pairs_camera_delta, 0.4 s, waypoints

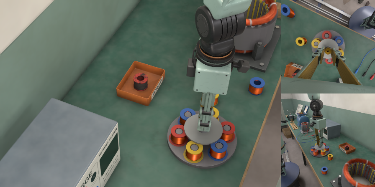R 176 69 1251, 0 68 74, -17 73 -67, 30. Camera 1066, -1 -68 -74

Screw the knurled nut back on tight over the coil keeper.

position x=+0 y=+0 z=+0 rotation rx=+0.2 ry=+25.9 rz=+28.3 grip=-10
